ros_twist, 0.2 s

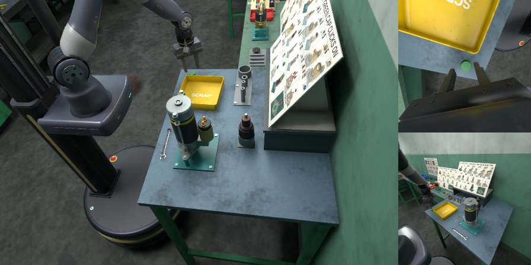R 389 296 51, 0 -1 -100, -86 -51 0, 45. Base. Camera 705 -664 793, -22 61 -76, 97 17 -14

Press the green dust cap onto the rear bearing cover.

twist: {linear: {x: -0.009, y: 0.007, z: -0.039}, angular: {x: 0.00, y: 0.00, z: 0.00}}
gripper: {position: 0.045}
cmd_vel: {linear: {x: 0.000, y: 0.000}, angular: {z: 0.00}}
